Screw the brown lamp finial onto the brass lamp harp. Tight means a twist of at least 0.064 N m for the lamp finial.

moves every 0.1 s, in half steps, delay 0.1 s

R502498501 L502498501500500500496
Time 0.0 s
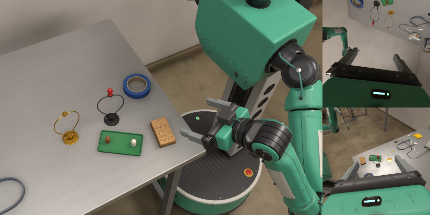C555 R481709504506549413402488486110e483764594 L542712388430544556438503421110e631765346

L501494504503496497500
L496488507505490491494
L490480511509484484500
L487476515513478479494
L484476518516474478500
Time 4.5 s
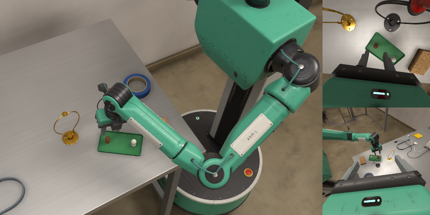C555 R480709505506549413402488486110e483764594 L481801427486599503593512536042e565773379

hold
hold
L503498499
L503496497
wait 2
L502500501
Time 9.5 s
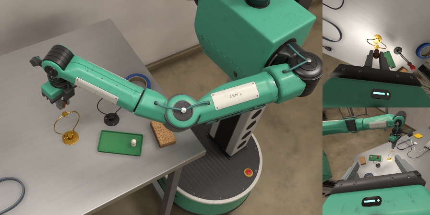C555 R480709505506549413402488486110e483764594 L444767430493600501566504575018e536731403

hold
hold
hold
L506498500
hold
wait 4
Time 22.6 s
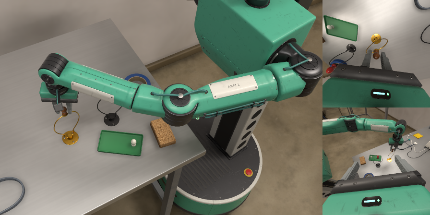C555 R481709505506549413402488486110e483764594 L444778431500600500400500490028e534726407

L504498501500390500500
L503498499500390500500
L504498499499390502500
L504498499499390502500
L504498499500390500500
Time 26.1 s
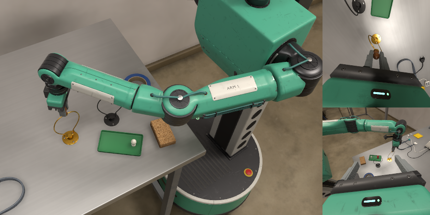C555 R481709505506549413402488486110e483764594 L444778431500600500478500402018e534728407

L504498501500612500500
L504498501500612500500
L504498501500612500500
L504498501500612500500
L504498501500612500500
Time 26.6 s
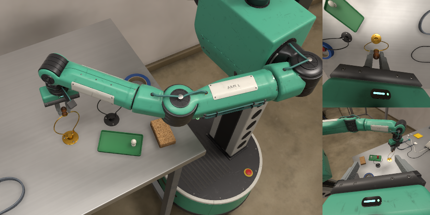C555 R481709505506549413402488486110e483764594 L444778431500600500405500470018e534727407

L504498501500612500500
L504498501500612500500
L504498499500612500500
L504498499500612500500
L504498499500612500500
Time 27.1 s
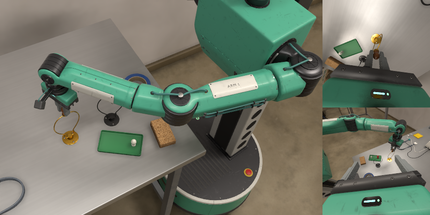C555 R480709505506549413402488486110e483764594 L444778431500600500426500567018e534726407

L504498501500612500500
L504498501500604500500
L504498501500566500500
L504498499500526500500
hold
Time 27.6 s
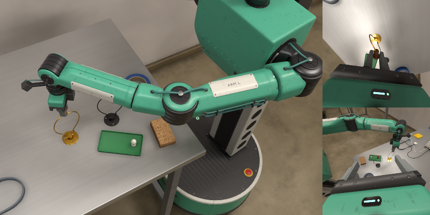C555 R481709505506549413402488486110e483764594 L444778431500600500506500600018e534725407

hold
L504498499500454500510e496510511
L504498499500408500500
L504498501500390500500
L504496499500390500500
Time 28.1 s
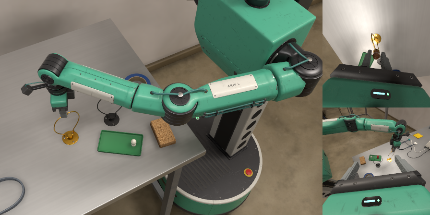C555 R480709505506549413402488486110e483764594 L444778431500600500476500597028e534726407

L504498499500392500500
L504498499499390502500
L504498499499390502500
L504496499500390500500
L504496499502390501500
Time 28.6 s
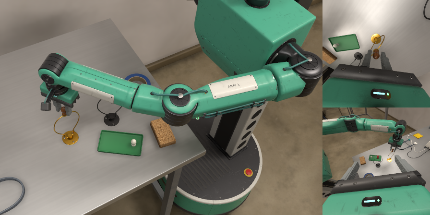C555 R480709505506549413402488486110e483764594 L444778431500600500405500531028e534726407

L504498499500390500500
L504498499500390500500
L504498501500392500500e498510512
L504498499500392500500
L504500499500390500500
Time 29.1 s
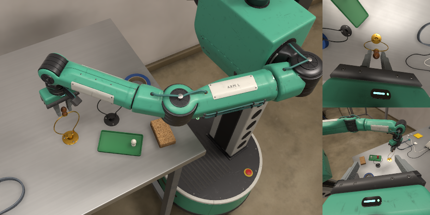C555 R480709505506549413402488486110e483764594 L444778431500600500424500435028e534727407

L503498499499390502500
L504498499499390502500
L504498499500390500500
L504498499500390500500
L504496501500390500500
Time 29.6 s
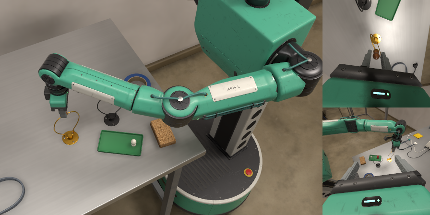C555 R481709505506549413402488486110e483764594 L444778431500600500516500401028e534728407

L504496499500390500500
L504498499500390500500
L504498499500390500500e496508513
L504498499500390500500
L504498499500390500500
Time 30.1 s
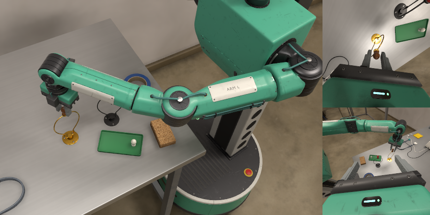C555 R481709505506549413402488486110e483764594 L444778431500600500592500462028e534729408

L504498499500390500500
L504498499500392500500
L504498499500392500500
L504498499500396500500
L504498501500420500500
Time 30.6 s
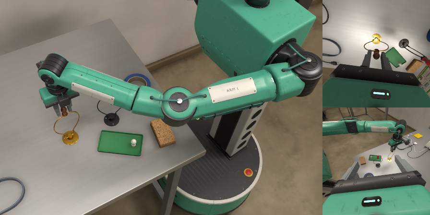C555 R480709505506549413402488486110e483764594 L444778431500600500581500558028e534731408

L504498501500460500486
L504498499500524500500
L504498499500582500500
L504498499500608500500e499500508
L504498499500612500495
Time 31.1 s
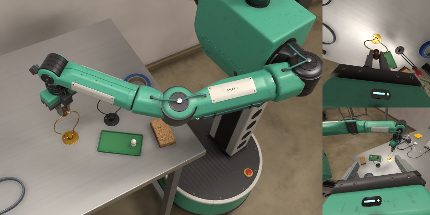C555 R481709505506549413402488486110e483764594 L444778431500600500576500565018e534730408

L504498499500612500500
L504498499500612500500
L504498499500612500500
L504498499500612500500
L503498499500612500500
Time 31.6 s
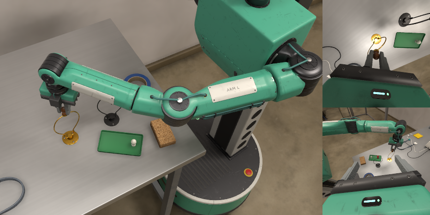C555 R481709505506549413402488486110e483764594 L444778431500600499594500467018e534730408

L503498499500612500500
L503498499500612500500
L503498499500612500500
L503498499500612500500
L503498499499612502500
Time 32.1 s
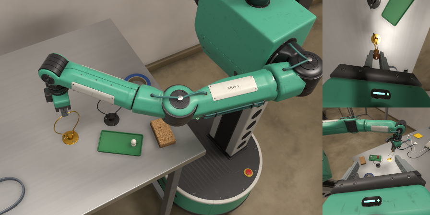C555 R481709505506549413402488486110e483764594 L444778431500600500519500402018e534728407

L502498501499612502500
L502498501500612500500
L502498501500612500500
L502498501502612501500e499504508
L504498501502612501500
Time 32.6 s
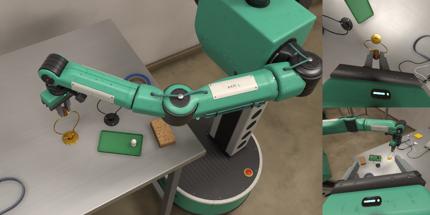C555 R481709505506549413402488486110e483764594 L444778431500600500425500434018e534727407

L504498501500612500500
L504498501500612500500
L504498501500612500500
L504498501500612500500
L504498501500612500500
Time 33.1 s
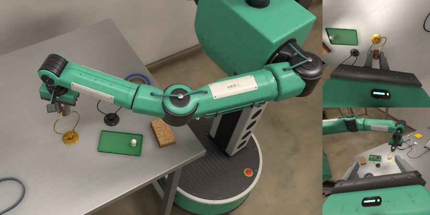C555 R480709505506549413402488486110e483764594 L444778431500600500405500531018e534726407

L504498501500612500500
L504498501500612500500
L504498501500612500500
L504498501500604500500
L504498499500566500500
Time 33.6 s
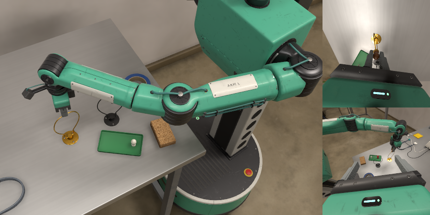C555 R480709505506549413402488486110e483764594 L444778431500600500479500598018e534725407

L504498499500524500500
hold
hold
L504498499500454500510
L504498499500410500500
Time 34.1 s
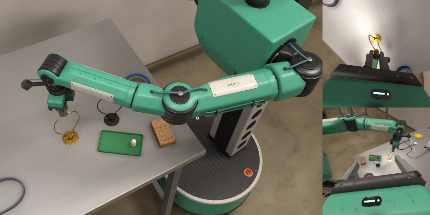C555 R480709505506549413402488486110e483764594 L444778431500600500508500600018e534725407

L504498499500392500500
L504496499499390502500e501510504
L504496499499390502500
L504498499502390501500
L504498499502390501500
